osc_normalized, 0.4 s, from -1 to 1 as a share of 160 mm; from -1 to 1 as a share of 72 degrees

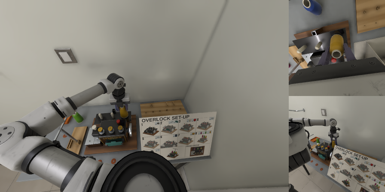R 642 133 188, 0 0 -100, 8 -100 0, 42. Base. Camera 250 -1 715, 69 -1 -72, -1 -100 0

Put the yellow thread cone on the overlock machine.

[0.000, -0.001, -0.075, 0.000, 0.000, 0.000, 0.42, 0.000, 0.000, 0.000]
